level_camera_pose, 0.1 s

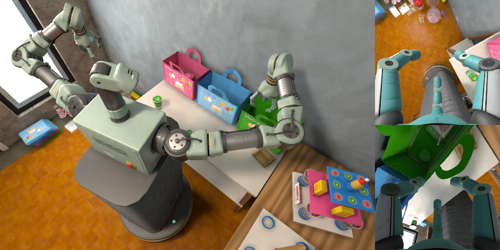R 356 739 628, 1 100 0, -50 0 -86, 55, tips 0 -36 147, 31 18 146, -31 18 146. L -508 659 935, -6 95 30, 65 -19 74, 71, tips 0 44 146, 38 -22 147, -38 -22 146. Base. Camera 1033, 0 82 57, 100 0 0
R589685407501600500450500414055t500500500i500500500m500500500 L373665484494595530565481574071t500500500i500500500m500500500 B500500500

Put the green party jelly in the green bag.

R570692407500600499449499414055
